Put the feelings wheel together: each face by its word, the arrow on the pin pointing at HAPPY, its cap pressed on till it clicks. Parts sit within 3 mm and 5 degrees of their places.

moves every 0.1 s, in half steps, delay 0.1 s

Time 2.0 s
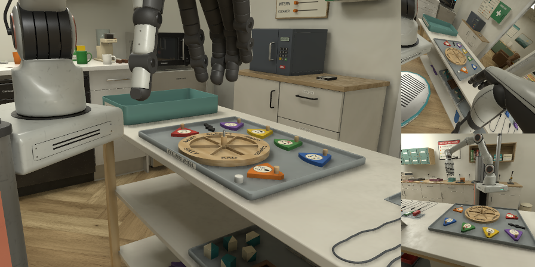C516 R494514368500600500546500589136t521484675i530648677m506649678r482650673l460647646e434421422

hold
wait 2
Ri501500500r500491501l500499501
Ri502500500m502500500r500454496l502475509
Ri503500500m503500500r502415462l507432500
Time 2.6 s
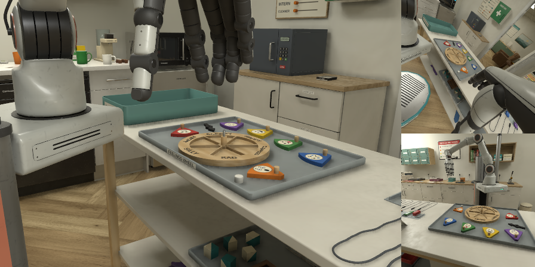C516 R494514368500600500546500589136t521485675i531648677m506649678r482642674l460645647e434421422

Rr503427433l510414462
Rr503464436l506445435
Rr501493468l501484448
Rr501499492l500500480
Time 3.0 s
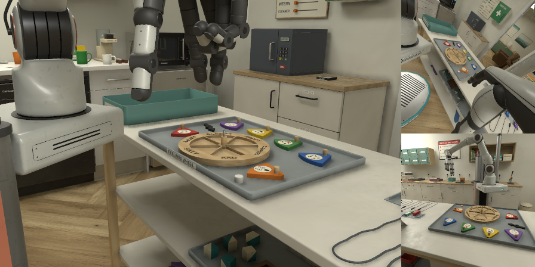C516 R494514368500600500546500589136t521484675i533648677m509649678r486556603l469554599e434421422

Rr500501493l501500492
R503500509t500505501i501492501m500495500l501500495
R509500524500498500500t500510501i501487501m500489500
R521500546500494500500t500512501i500487500m500488500
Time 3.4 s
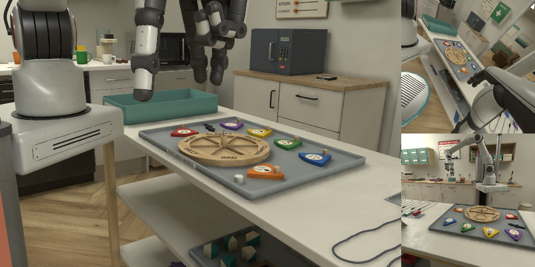C516 R495515369500600500546500589135t521488676i534642678m509646678r486557594l470555585e434421422

R537502572500492500500t500513500i500489500m500488500
R546502589500490500500t500512500i500488500m500488500
R549502599500488500500t500512500i500488500m500488500
R551502601501488498500t500513500i500489500m501488500
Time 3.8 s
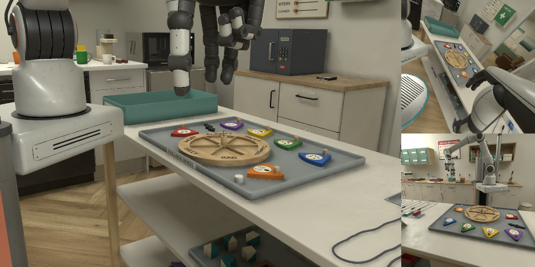C516 R503515385499600500540500592101t522505677i534625678m508629678r486557594l470555585e435419429

R551504601501488498500t500512500i500488500m501488500
R551504601501488498500t500511500i500488500m500488500
R552502602501488498500t500510500i500488500m500488500
R552502602501490498500t500510500i500488500m500488500
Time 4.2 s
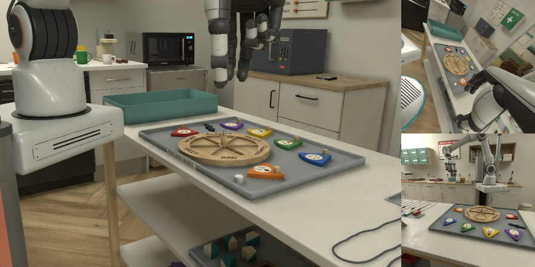C516 R514517406499600499531501595070t522520677i534609678m509613678r486557594l470555585e436417436

R551504601502490499500t500509500i500488500m500488500
R551504601503488497500t500509500i500495500m500489500
R551504599503488497500t500510500i500496500m500495500
R551504599502490499500t500501500i500497500
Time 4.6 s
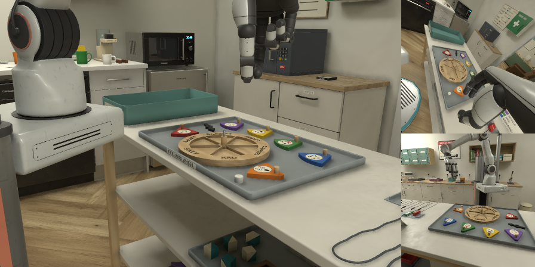C516 R524518425499600499524501597047t522530677i534597678m509599678r486557594l470555585e439417441

R551504601502490499500t500509498i499493499m500494498r500500497l501501497
R551504599501488496500t500503500i500500499m500498500r500500499l501500500
R552502602501488496500t500506499i500498499m500497499r500500499l500500499
R551504601503488497500t500499501i501503501m500502501r500500502l500500501
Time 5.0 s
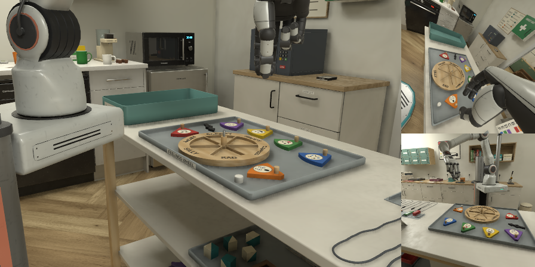C516 R537519449499600499514501599034t522539676i533593677m509594677r486557593l470556584e445419445

R551504599503488497500i500502501r500500501l500500501
R551504599501490496500
R553504600502490499500
R553504600502488499500
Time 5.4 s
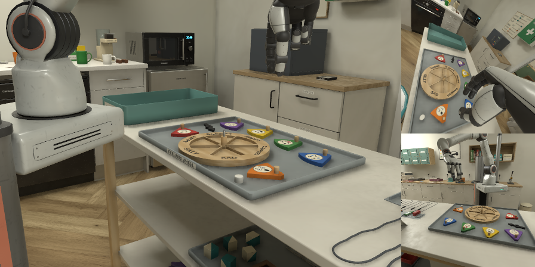C516 R548520471499600499506501600036t521538677i533595678m509595678r486557594l470555585e454422449

R553504600503488497500
R551504599503490497500
R551504599501490496500
R551504599501488496500
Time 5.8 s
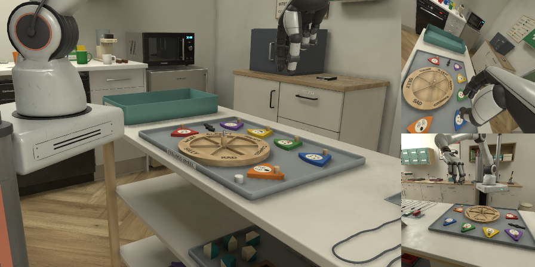C516 R558521490499600499498501600036t522538677i533595678m509595678r486557594l470555585e466428455

R552504602503488497500
R552504597503488497500
R551504599502488499500
R547504592502490499500
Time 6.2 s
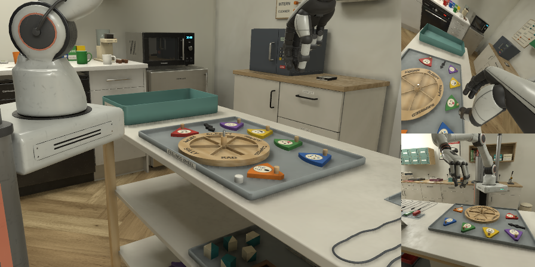C516 R571522514499600499488501599036t522538677i533595678m509595678r486557594l470555585e479440464

R542504580501492496500
R532502558501494496500
R520500537503496497500
R511500520
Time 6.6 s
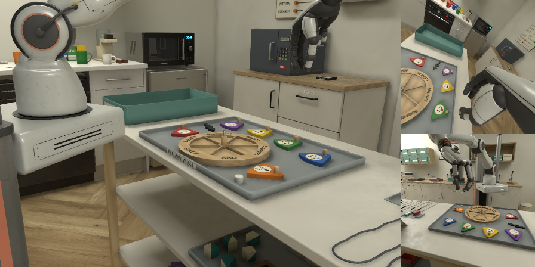C516 R579523530499600499482501598036t522538677i533595678m509595678r486557594l470555585e490457473

R504496507
hold
hold
hold
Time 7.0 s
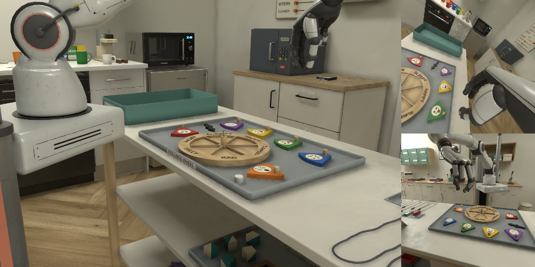C516 R580523531500600500482500598036t522538677i533595678m509595678r486557594l470555585e492460474

hold
hold
R494496498
hold
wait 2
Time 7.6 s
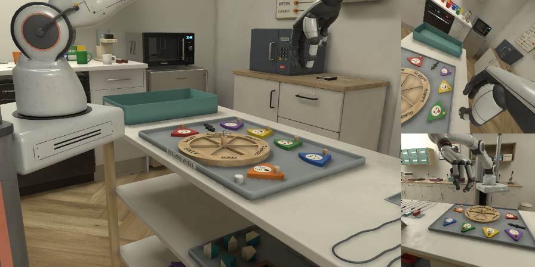C516 R580523531500600500482500598036t522538677i533595678m509595678r486557594l470555585e491459474

hold
R496502499
R496512499e502518501
R496524499e502532501
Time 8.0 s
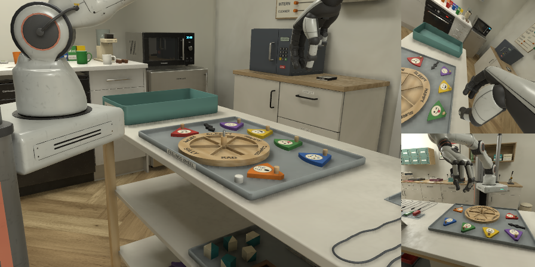C516 R580523531500600500482500598036t522538677i533595678m509595678r486557594l470555585e491459474

R496534499e502542501
R496540499e502544501
R496550499e502546501
R496556499e502546501
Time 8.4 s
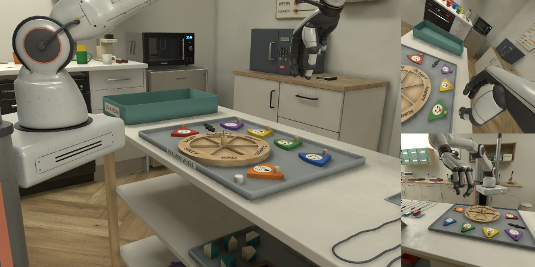C516 R580531531500600500482500598036t522538677i533595678m509595678r486557594l470555585e491467474

R496546499e502546501
R496542499e502546501
R496540499e502546501
R498542499e502548501
